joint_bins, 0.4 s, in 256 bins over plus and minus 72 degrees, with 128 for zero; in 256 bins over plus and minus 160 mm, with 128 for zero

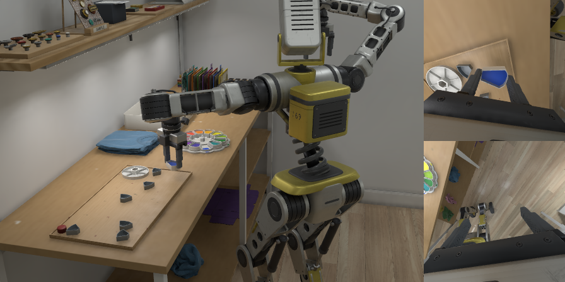R joints -7 127 31 106 -48 97 -149, 340 -317 1154, 0 0 -100, 0 -100 0, 110. L joints 53 98 -71 132 81 -73 -38, 271 375 852, 0 0 -100, -96 -28 0, 55. Torso joints 374. Base. Camera -1305 1032 1588, 83 -43 -36, -47 -88 -2

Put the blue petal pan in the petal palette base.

128 128 128 128 128 128 128 255 142 89 129 119 124 104 134 116 129 128 128 128
